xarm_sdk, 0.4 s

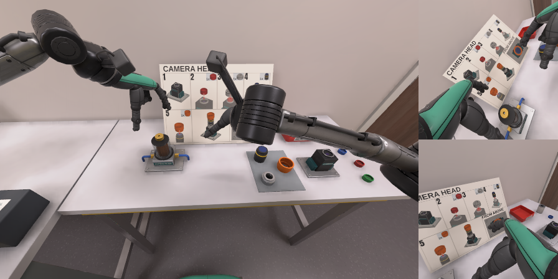R 483 -47 178, 45 46 -77, 71 -71 -1, 96, tips 15 -12 123, 23 106 124, 6 106 125, -10 40 66, -21 39 60. L 507 150 195, 0 -1 -100, -86 50 -1, 96, tips 15 12 123, 23 -106 124, 6 -106 125, -10 -40 66, -21 -39 60. Base. Head -2 34. Camera 153 2 429, 73 -2 -68, -3 -100 1
right.set_servo_cartesian([482.6, -46.6, 178.3, -179.4, -39.5, 44.7])
right.set_gripper_position(850)
right.move_thumb(15.1, -12.2, 123.0)
right.move_index(23.3, 105.6, 124.3)
right.move_middle(6.2, 106.3, 125.3)
right.move_ring(-9.7, 39.9, 66.2)
right.move_little(-21.5, 39.1, 59.9)
left.set_servo_cartesian([507.5, 150.5, 194.9, -179.5, -0.4, -120.2])
left.set_gripper_position(850)
left.move_thumb(15.1, 12.3, 123.0)
left.move_index(23.3, -105.6, 124.3)
left.move_middle(5.9, -106.1, 125.3)
left.move_ring(-9.8, -39.9, 66.1)
left.move_little(-21.4, -39.1, 59.9)
base.move(0.0, 0.0, 0.0)
head.move(-1.5, 34.4)

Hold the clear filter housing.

right.set_servo_cartesian([483.2, -49.9, 178.0, -179.2, -39.6, 44.5])
right.move_thumb(14.9, -12.0, 123.1)
right.move_index(22.6, 105.6, 124.3)
right.move_middle(5.4, 106.3, 125.3)
right.move_ring(-9.8, 39.9, 66.1)
right.move_little(-21.3, 39.1, 59.9)
left.set_servo_cartesian([507.7, 147.1, 195.2, -179.5, -0.3, -120.3])
left.move_thumb(15.0, 12.0, 123.1)
left.move_index(22.6, -105.6, 124.3)
left.move_middle(5.5, -106.2, 125.3)
left.move_ring(-9.8, -40.2, 66.0)
left.move_little(-21.3, -39.1, 59.9)
base.move(0.1, -0.3, 0.0)
